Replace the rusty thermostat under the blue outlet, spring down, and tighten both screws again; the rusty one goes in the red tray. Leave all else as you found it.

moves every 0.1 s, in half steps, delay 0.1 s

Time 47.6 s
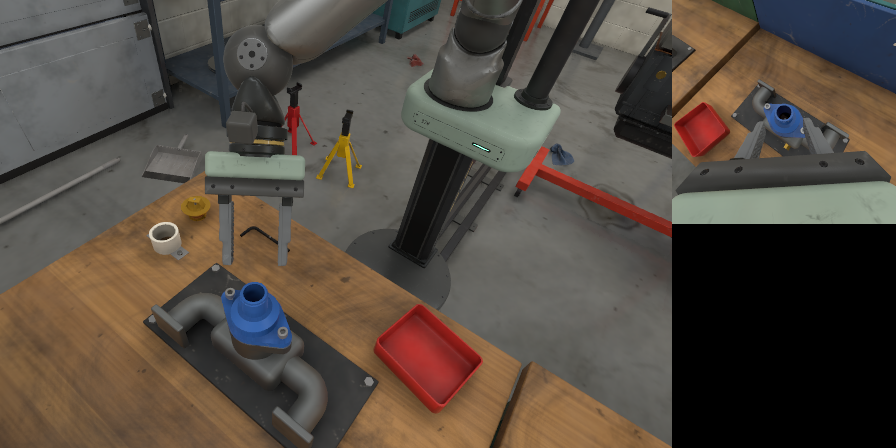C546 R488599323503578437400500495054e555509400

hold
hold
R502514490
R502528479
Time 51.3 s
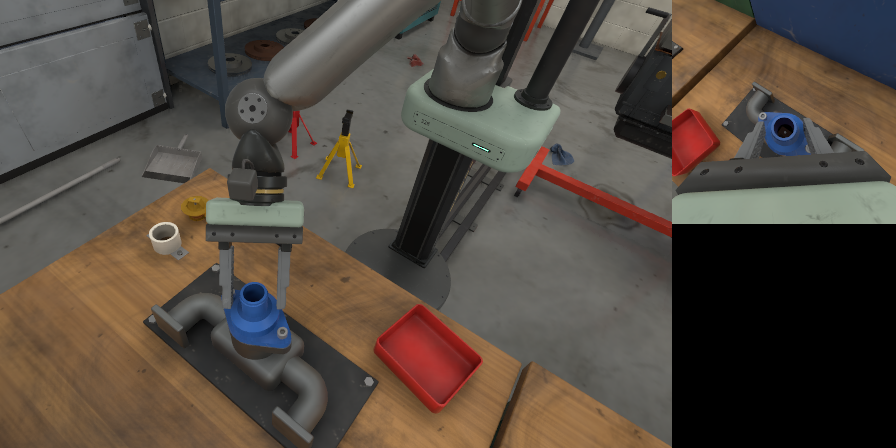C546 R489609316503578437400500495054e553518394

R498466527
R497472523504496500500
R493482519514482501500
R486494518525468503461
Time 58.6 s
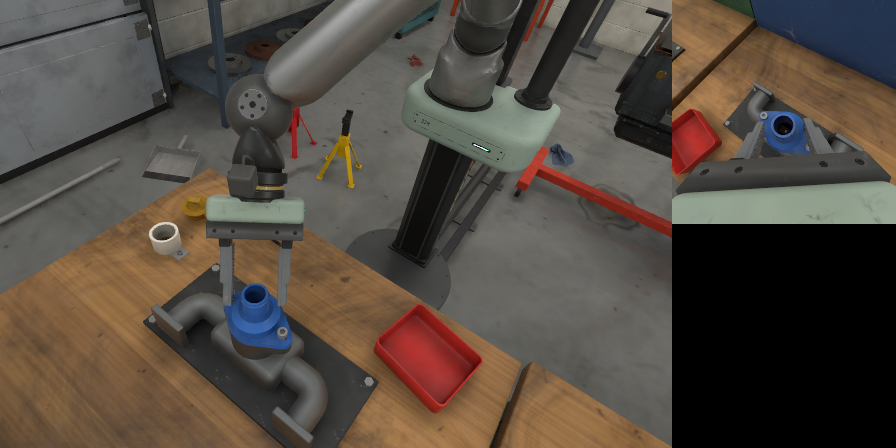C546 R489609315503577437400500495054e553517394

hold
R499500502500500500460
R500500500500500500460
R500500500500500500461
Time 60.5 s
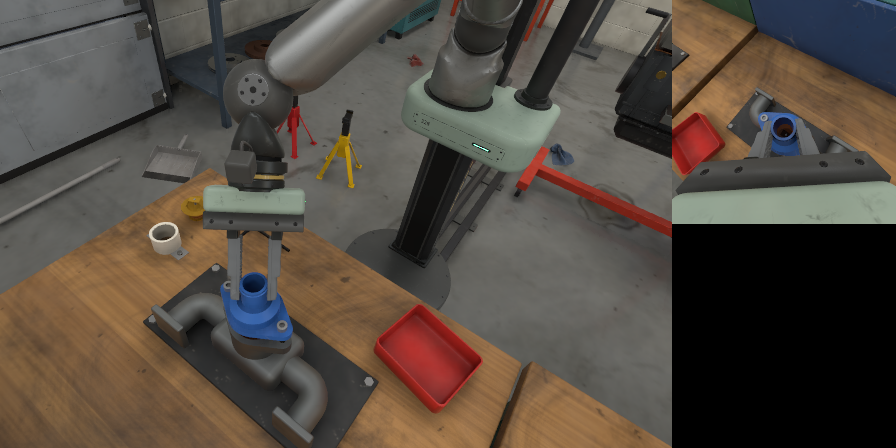C546 R489603315503577437400500495031e554514396

R543500560
R550526574e523458529
R551548572500498500500
R547562566
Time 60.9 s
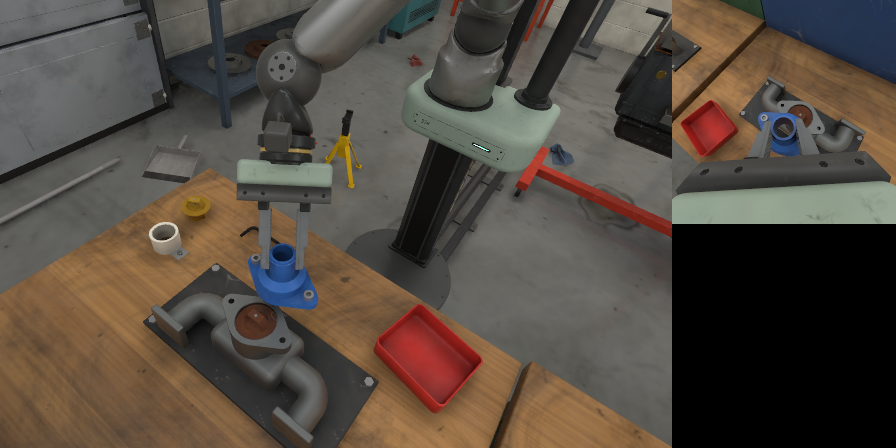C546 R498603327503577436400500495031e560504402

R539574559
R536578551
R529578541e488526480
R520570531
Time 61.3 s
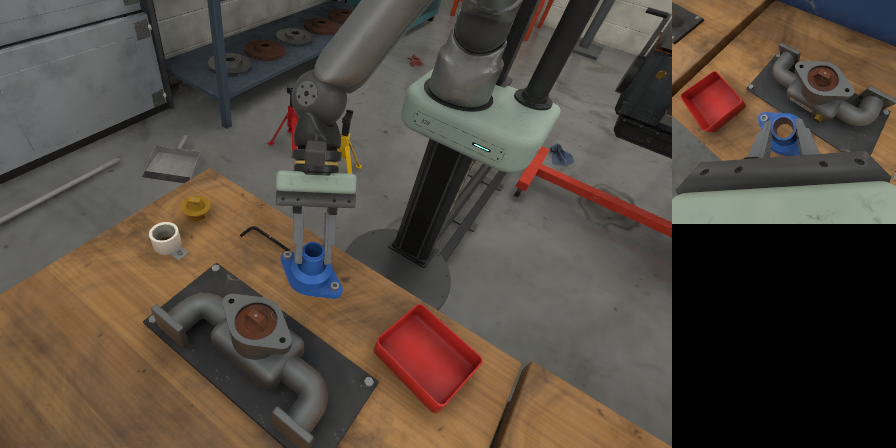C546 R508618340503577436400500494031e558504403

R513552516
R504536506
R501526503
R500520500500500500523
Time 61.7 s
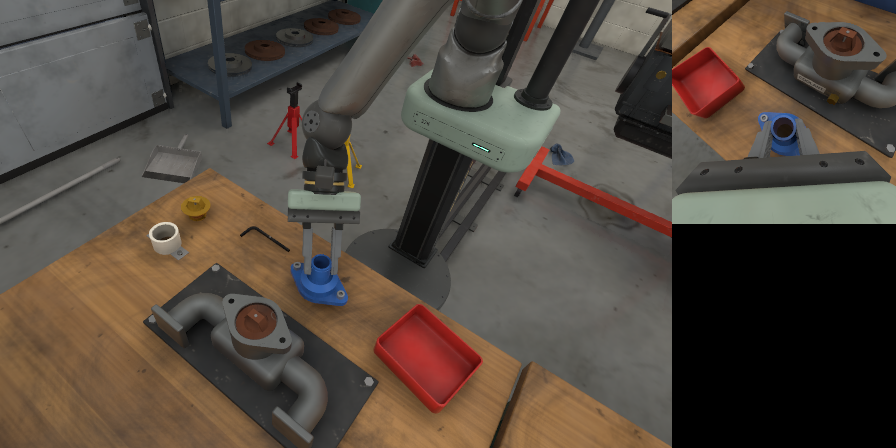C546 R511631344503577437400500494031e556510399

R500510500
hold
hold
hold
hold
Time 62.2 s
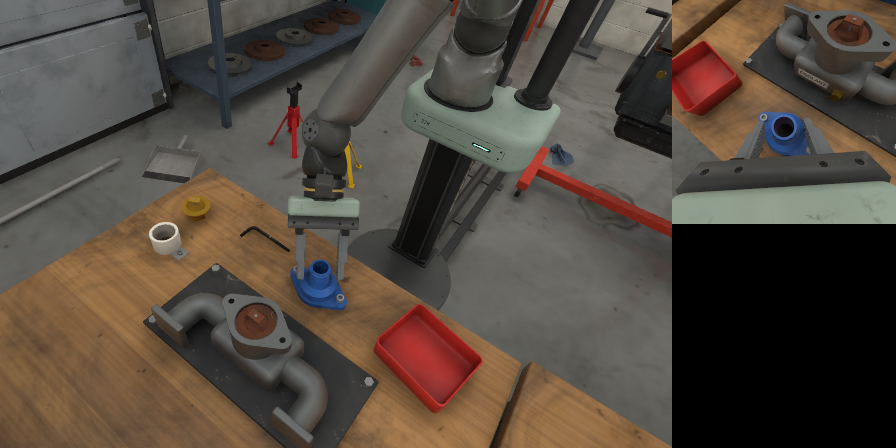C546 R511633345504577437400500494054e555512398

R497486512
R497472523
R498468527
R496468520500496500500
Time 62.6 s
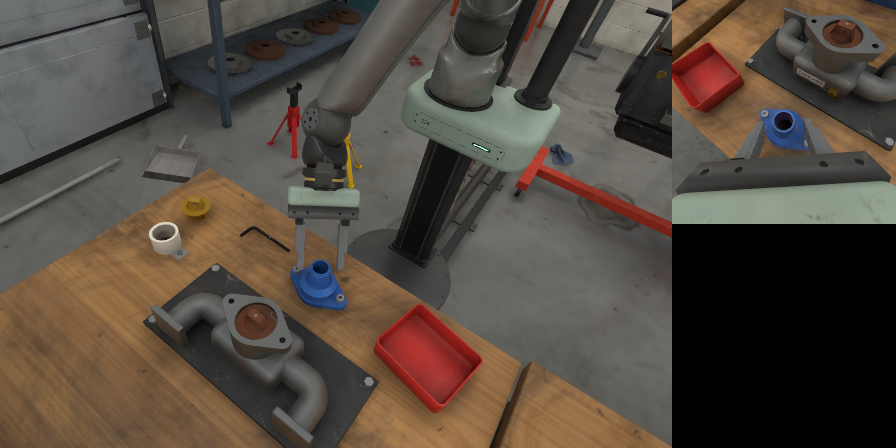C546 R510629348503577437400500494054e555509400

R487464506500488500500
R477458489500480500476
R462450470500468500500
R450444459500458500500e473524492
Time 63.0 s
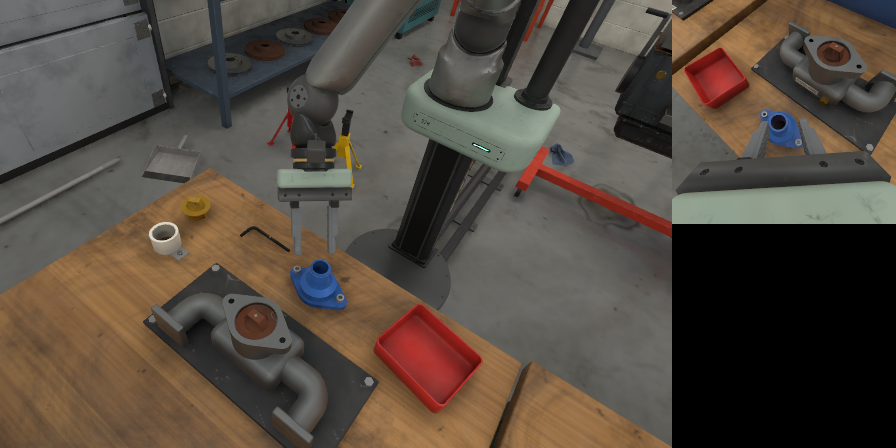C546 R507621348511577437402500483030e554505404

R443446449501452498500
R444452446500448500500
R444462446500450500500
R447468443500452500500
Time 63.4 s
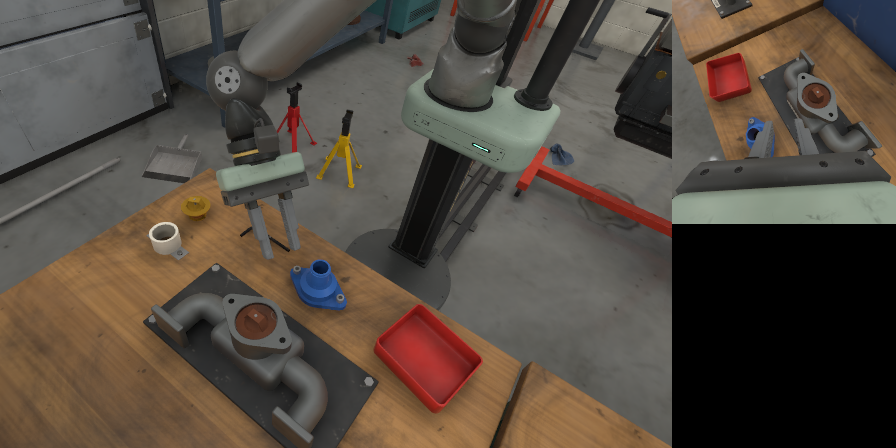C546 R494609337533578446415500448030e546514401

R455480446500460500500
R463490451497468501500
R472496452497472501500
R483506461497478501500
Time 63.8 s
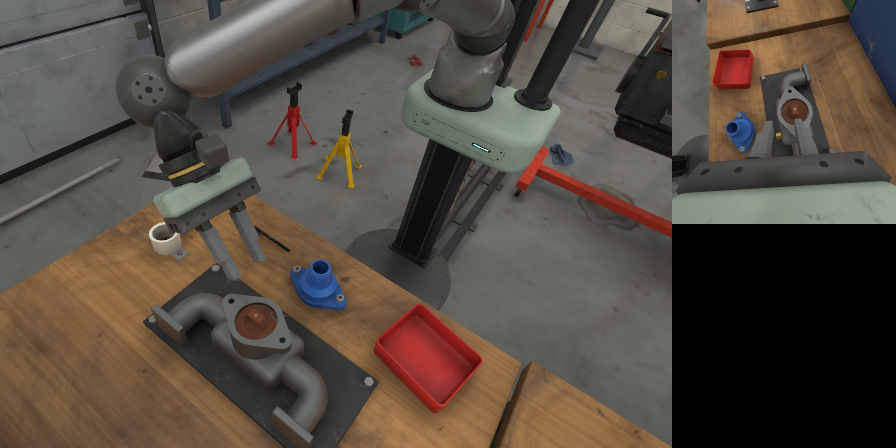C546 R485606326547578459433501425030e532534398

R496514473498484499500
R502510484498492499500
hold
hold
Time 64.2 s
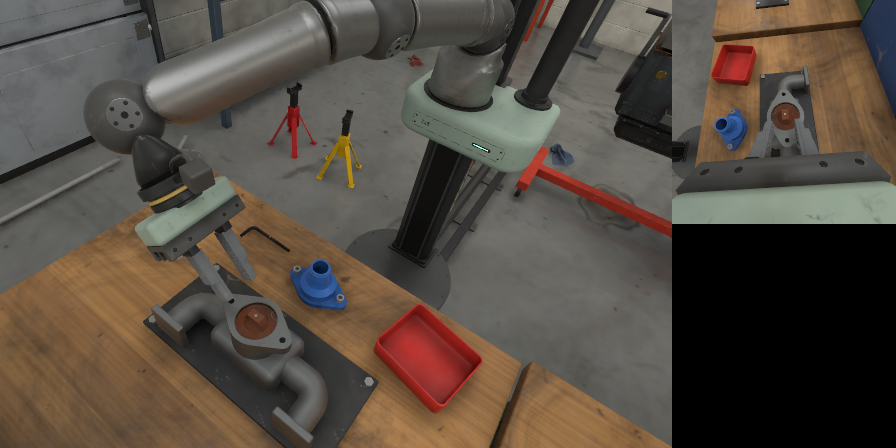C546 R483608321551578463441500419030e524551398

hold
R507512492
R517526485500502500500
R523534481
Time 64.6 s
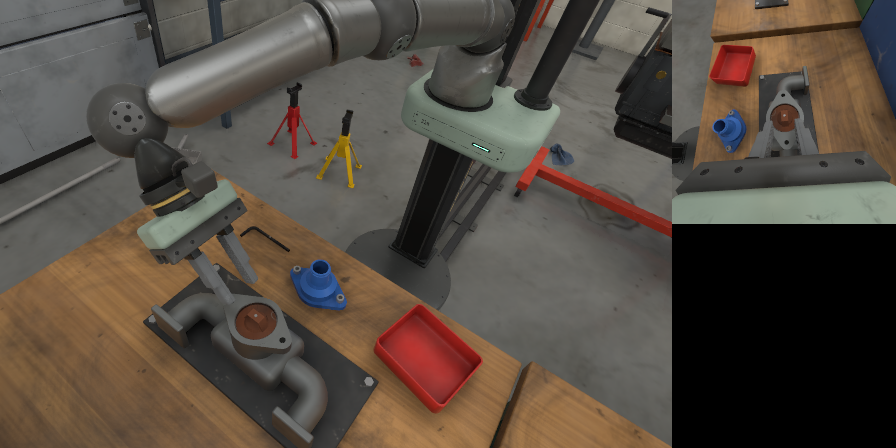C546 R484610320551578463441500419030e524551398

R524534482500502500500
R521532485
R515524489
R509514495
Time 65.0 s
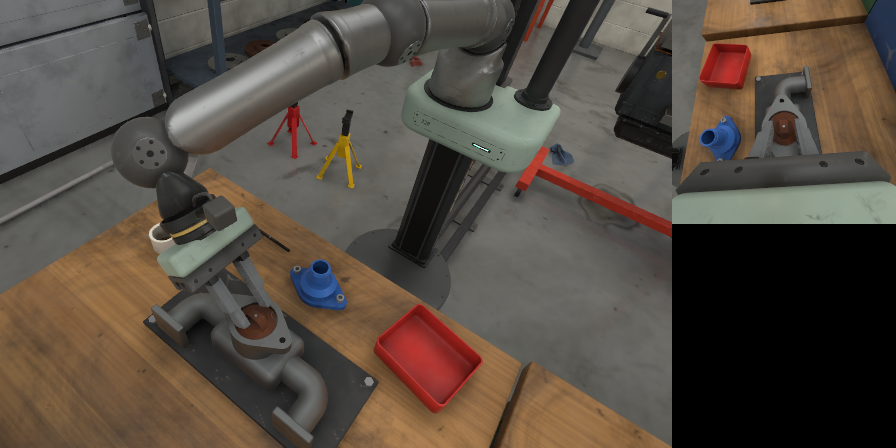C546 R489617316551578462440500420030e527552395

R503504497
hold
R500500500500500500470
hold
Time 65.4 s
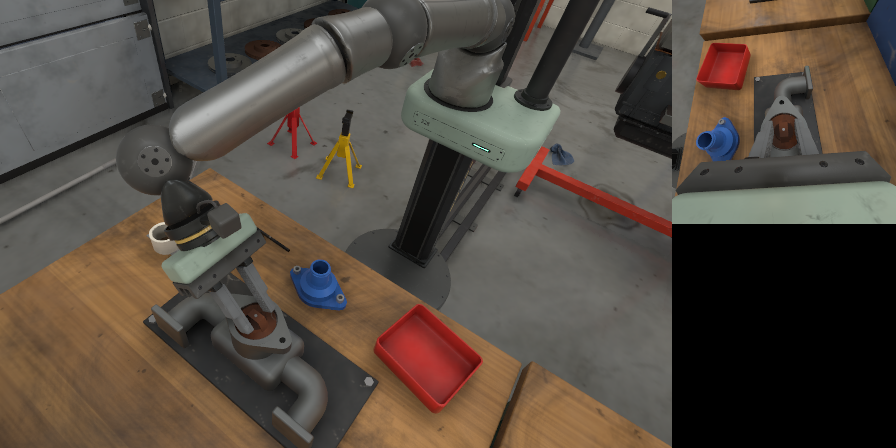C546 R490618316551578462440500420030e528552394

hold
hold
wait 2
R500482500
R500462500
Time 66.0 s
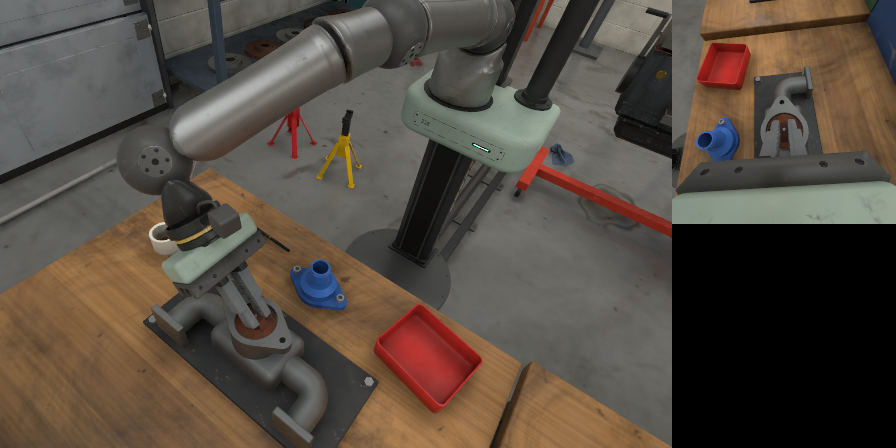C546 R490618316551578462440500420011e528552394

R500452500
R506454500
R528464500e536450491
R556476501e558430484
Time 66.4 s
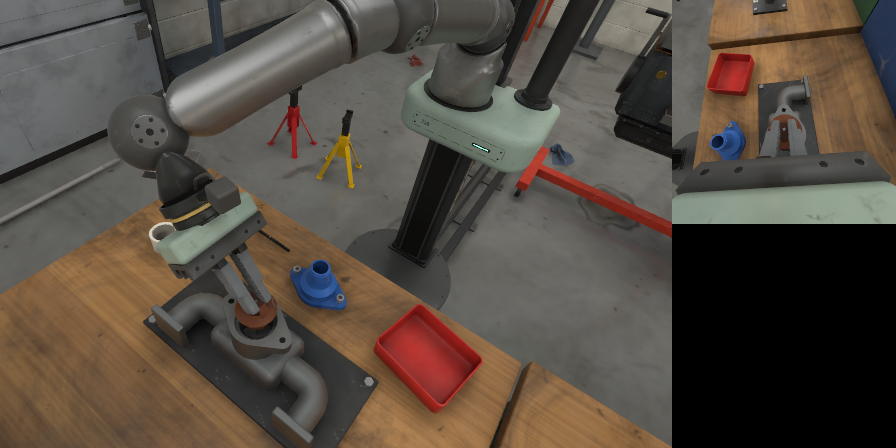C546 R491608316551577462440500420011e529547395

R582490500
R595498503
R603506502
R603512502
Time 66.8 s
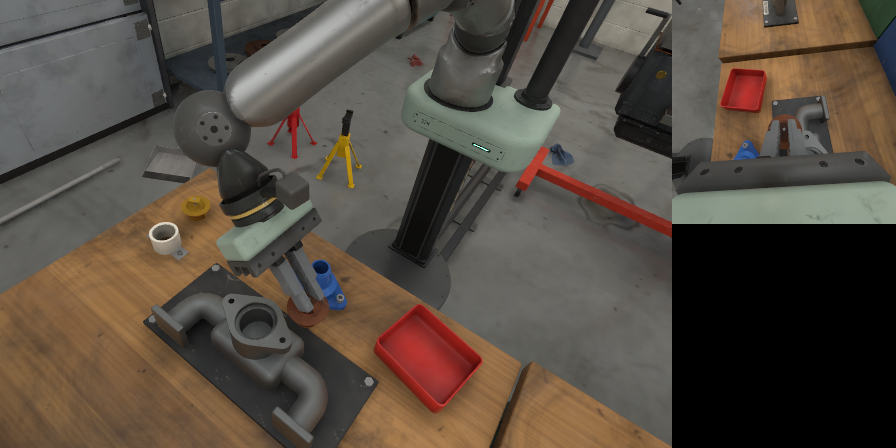C546 R510606316550577462440500420011e543530392

R603518502
R603522502
R598528502
R596534501e556480494
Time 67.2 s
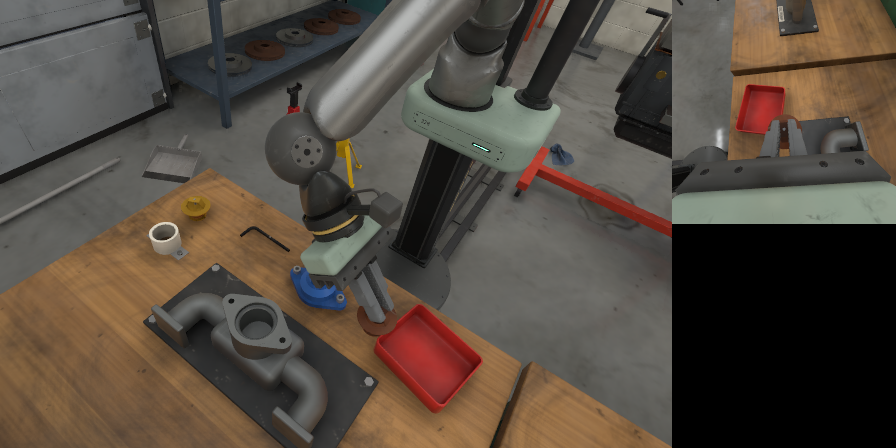C546 R532611316550578462440500420011e557519391

R592538502
R582542500
R556538501
R532528500
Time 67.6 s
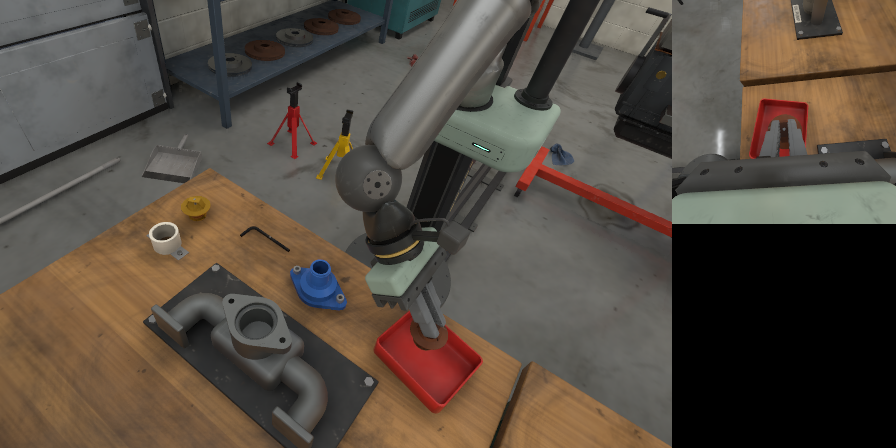C546 R551620316551578462440500420011e567516390

R514514501
hold
R500500500
hold
R500502500
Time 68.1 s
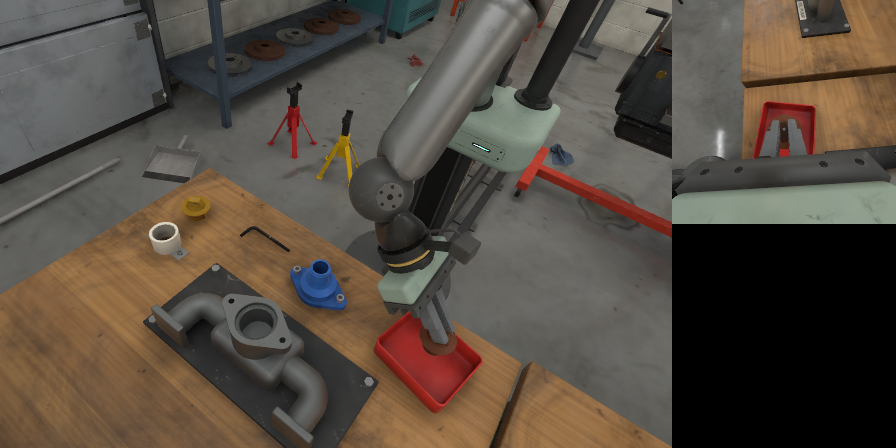C546 R554622316551578462440500420011e569517389

R500516500
R500530500
R498538499
R500540500
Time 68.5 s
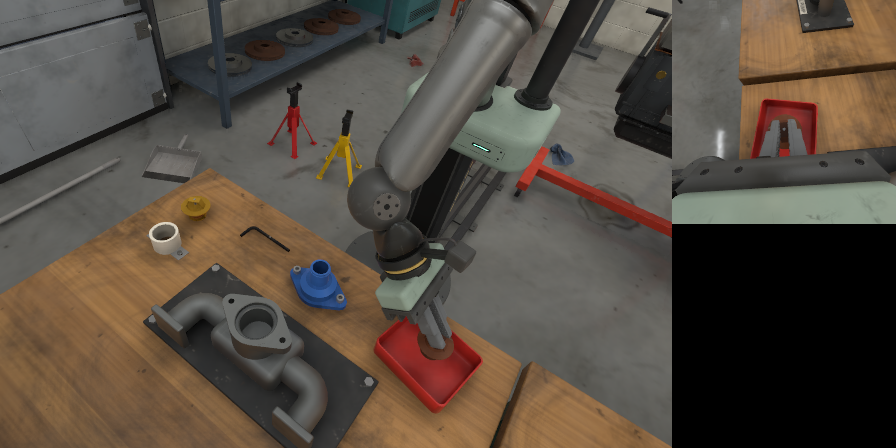C546 R554627316551578462440500420011e568519388

R500534500
R500522500499500502519
R500510500
hold
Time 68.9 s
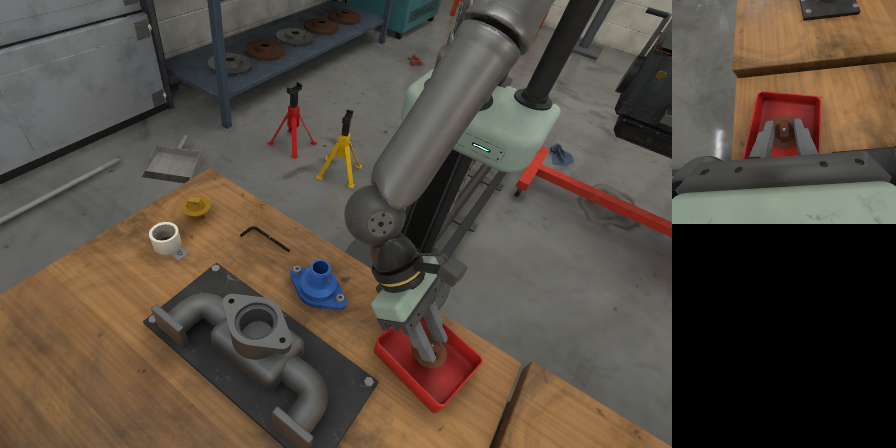C546 R554633316550578462440500420030e566523386

hold
R500500500
hold
hold
R494486504
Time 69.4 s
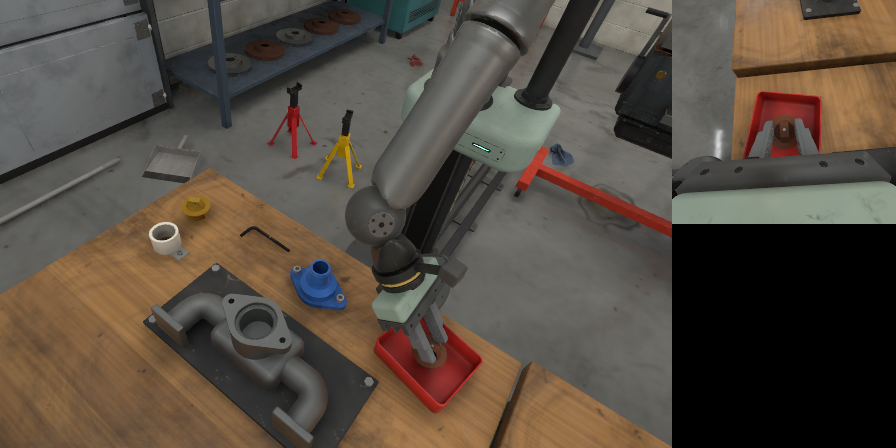C546 R554634316550578462440500420030e566523386

R487470510
R481468514501500503500
R477476519506498507500
R459476533510492513500e512484507
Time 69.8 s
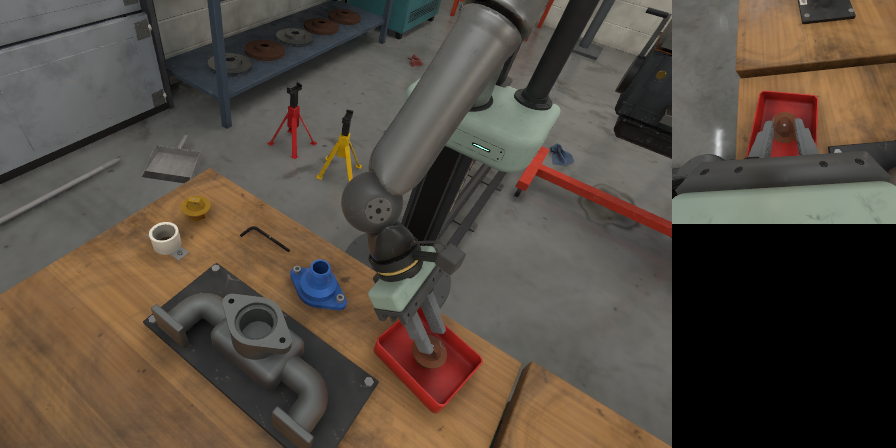C546 R552629318549578462440499420030e566520388

R437478550513490520500
R421482559516488526500
R414486565519486529500
R411490568520484531500
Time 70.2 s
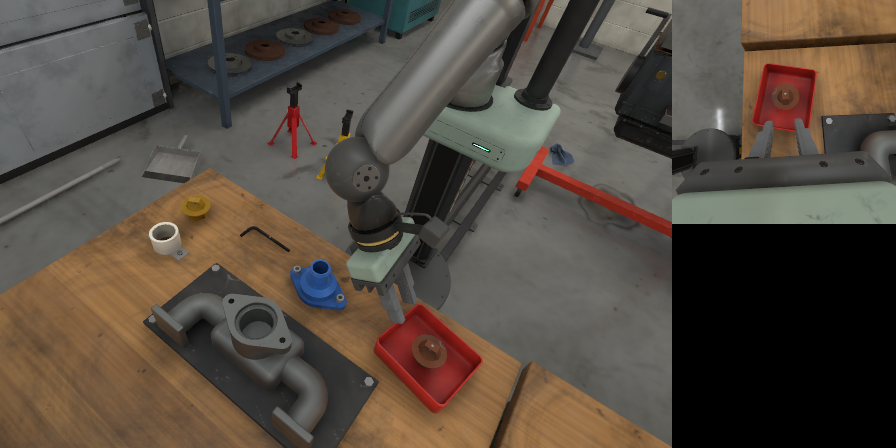C546 R539624328540588473446499416030e568515390

R408492569519484533500e514494501
R406494568518484537500
R409494567518484537500
R406494568517484539500
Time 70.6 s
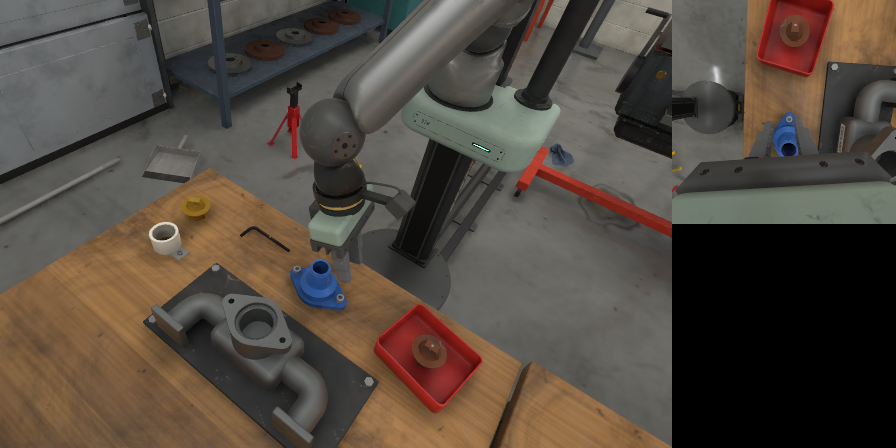C546 R519622343518598490456499410030e570514391

R404498568516484541500
R405498566514482540500
R405498566514482540500e514510491
R403500565512484539500e511514487
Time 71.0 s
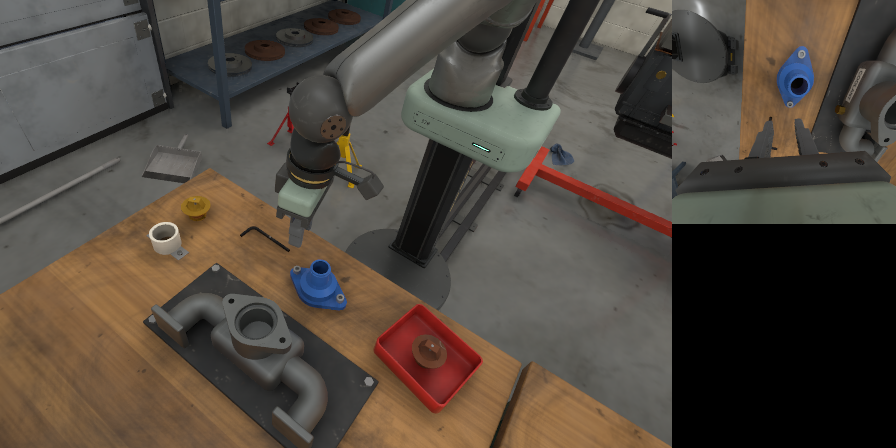C546 R499621358490599503468499405030e572513391

R405500561510484540500
R405502561509484538500
R407504560507486537500
R411508555506488535500
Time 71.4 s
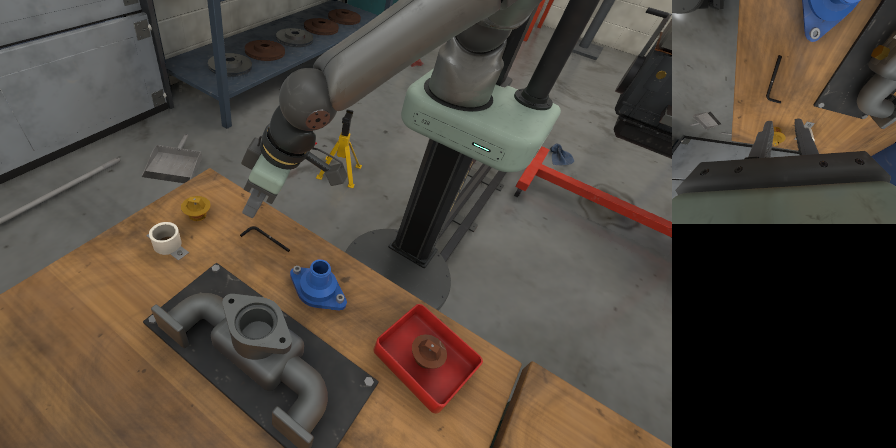C546 R477621373461592508481500402030e572516389

R418512549503488529500
R437516533502490522500
R460514519501494513500
R484510507502498507500
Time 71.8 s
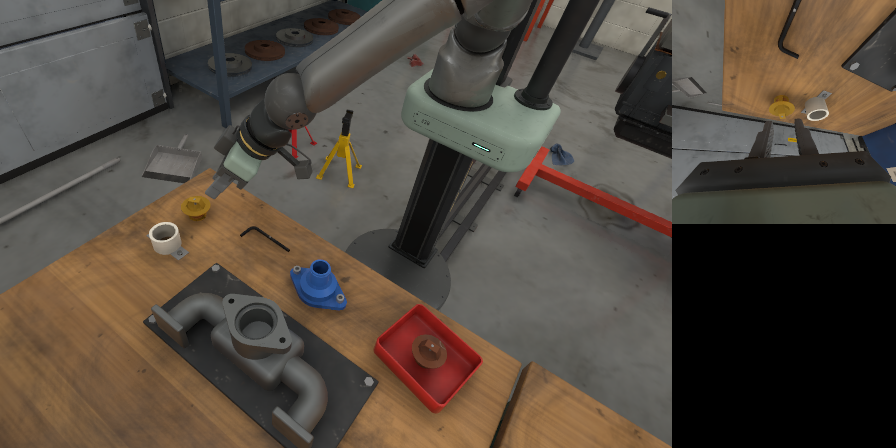C546 R460623383442581506489500401030e564518389

hold
hold
hold
R487512501500502500500
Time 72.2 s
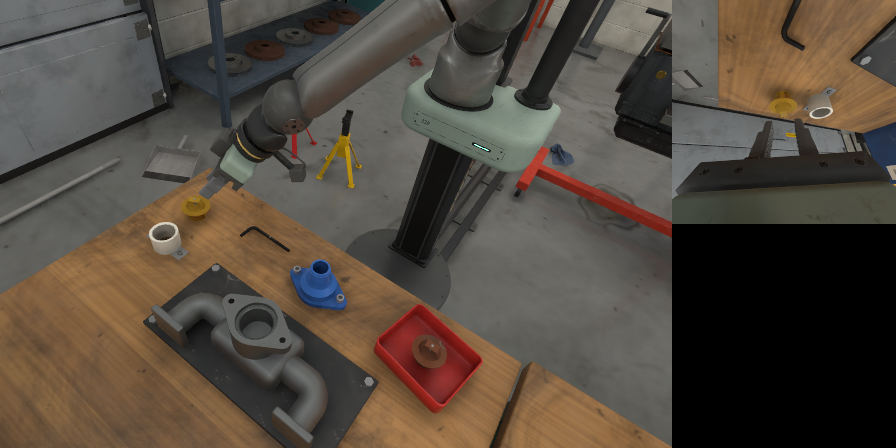C546 R458624384439579506490500400030e563520389

R476526501
R469534503500502500500
R471534503500502500500
R473530502
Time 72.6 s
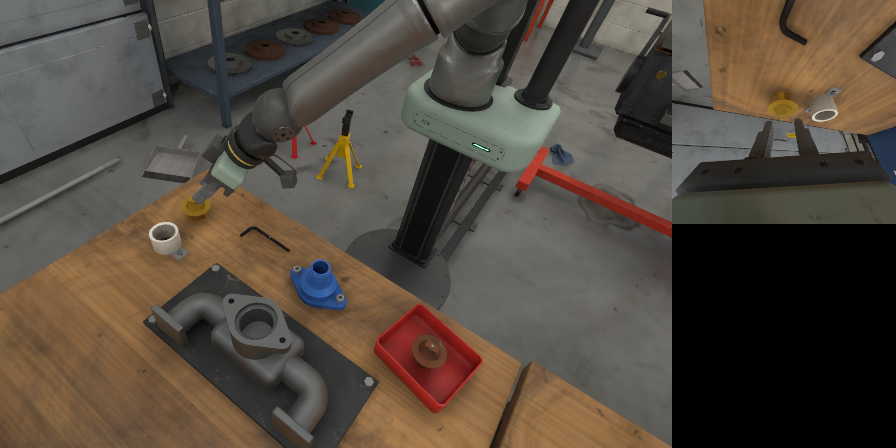C546 R454629385439579507489500401030e558524387

R480526501
R491514501
hold
hold
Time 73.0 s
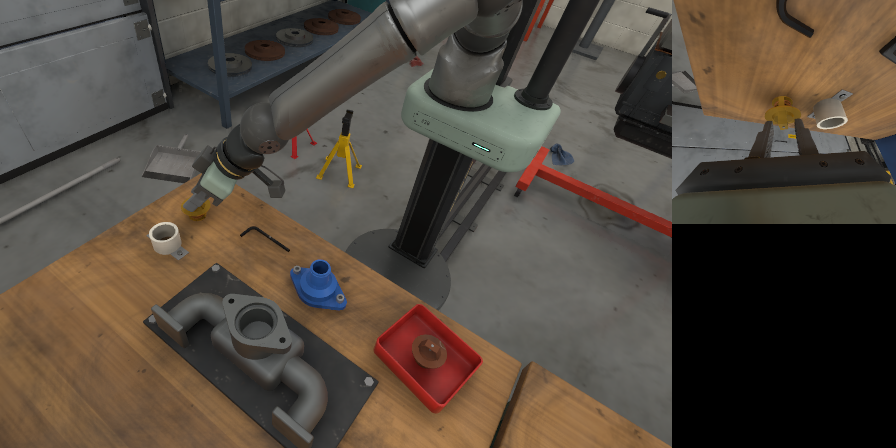C546 R449634385439579508488500401030e553529387

R500500500500500500470
hold
hold
hold
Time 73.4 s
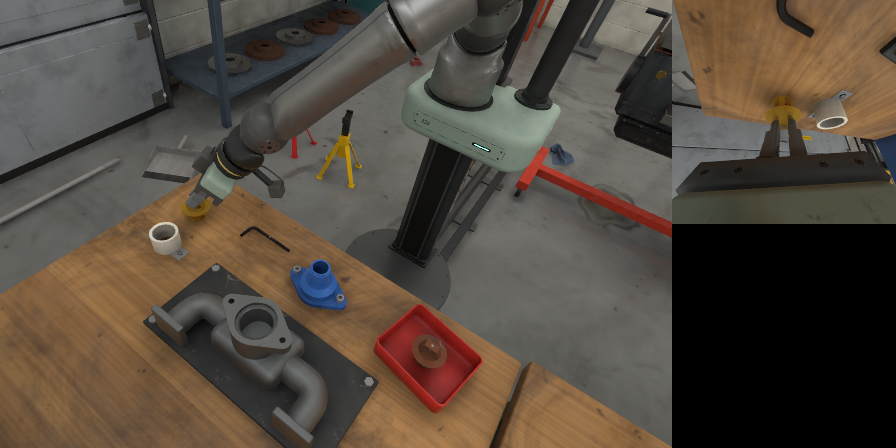C546 R449634385439579507488500401011e553529387

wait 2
R500486500
R501472496
R510466480500494500500
R522464461500486500500
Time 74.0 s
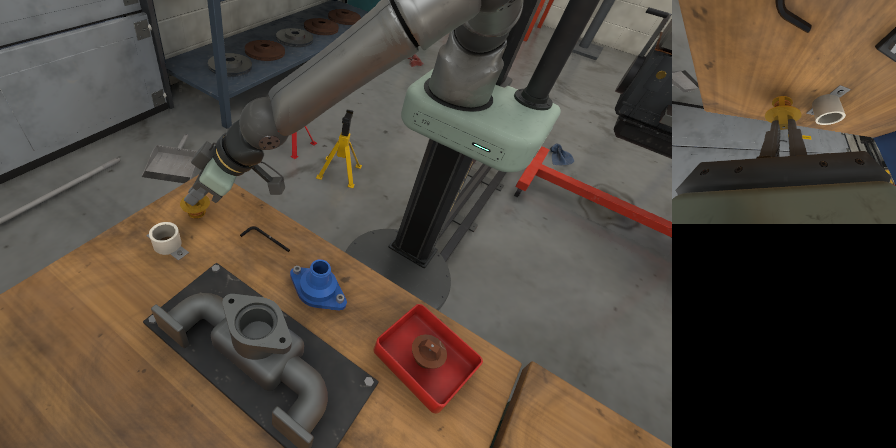C546 R450631385439579507488500401011e555527387

R536458437500480500500
R546454421500476500500
R551454410500472500500
R551454408500470500500
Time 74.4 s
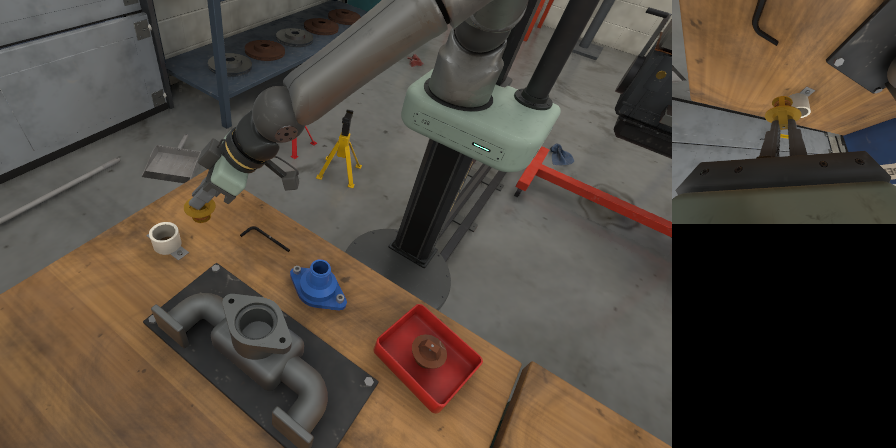C546 R457622372439579499502500400011e562520389

R551458408500468500500
R551460408500468500500
R552462407498468499500
R555464405498468499500
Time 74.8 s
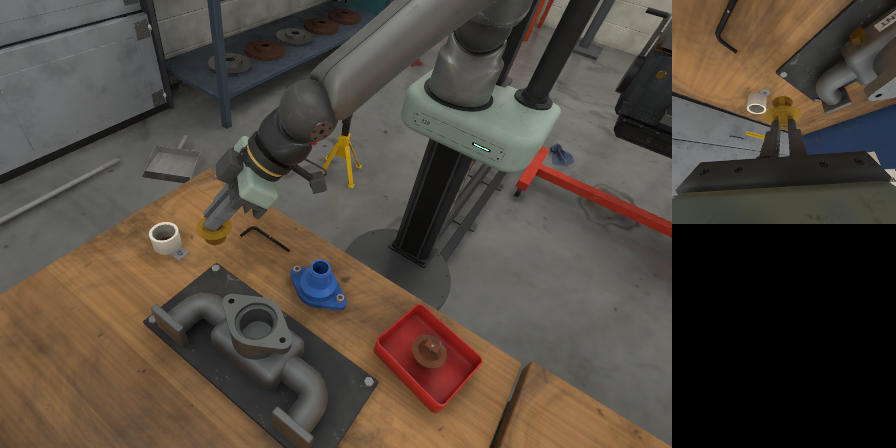C546 R468613351441579484526500403011e569513391

R555468405500468500500
R555472405500468500500
R554482407500470500500
R548490416500474500500
